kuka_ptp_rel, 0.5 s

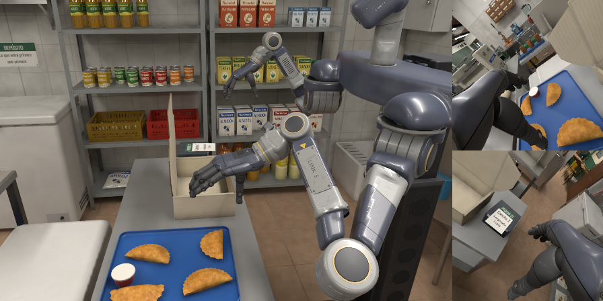R joints 102 73 -36 106 89 -108 -5, 298 -470 1151, 1 0 -100, 100 0 1, 96, tips 15 -12 123, 21 106 124, 4 106 125, -13 107 122, -28 104 102. L joints 37 63 -68 128 21 -102 58, 474 120 1078, 35 0 -94, -94 0 -35, 96, tips 15 12 123, 21 -106 124, 4 -106 125, -13 -107 122, -28 -104 102. Torso joints 588. Base. Camera 558 803 1496, -14 -90 -41, -99 15 0

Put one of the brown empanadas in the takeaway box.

R: PTP_REL {A1 -0.45, A2 0.37, A3 -0.08, A4 0.54, A5 0.00, A6 0.03, A7 0.99}
L: PTP_REL {A1 1.04, A2 -0.43, A3 0.02, A4 -0.25, A5 0.26, A6 1.06, A7 -0.69}
SET_base({forward 44.0, left 11.1, turn_left -2.55})
